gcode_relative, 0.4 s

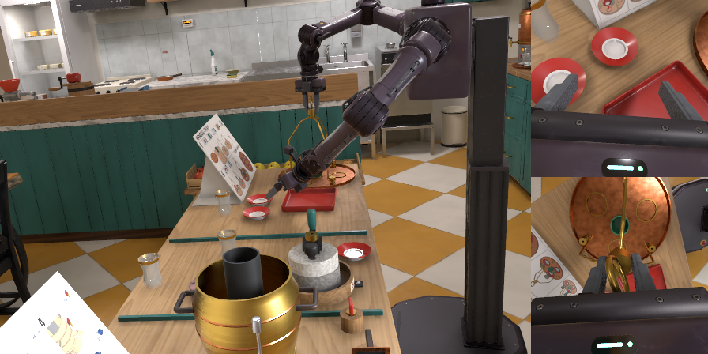R 503 -232 279, 0 0 -100, -98 18 0, 32. L 553 117 69, 67 -41 -62, -52 -85 1, 110. Base. Camera 88 1716 651, 29 -91 -30, -96 -28 -10

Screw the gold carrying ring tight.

T1 G91 G1 X0.4 Y0.4 Z0.0 A0.0 B0.1 C-8.7 S63.8
T2 G91 G1 X0.0 Y0.3 Z-0.1
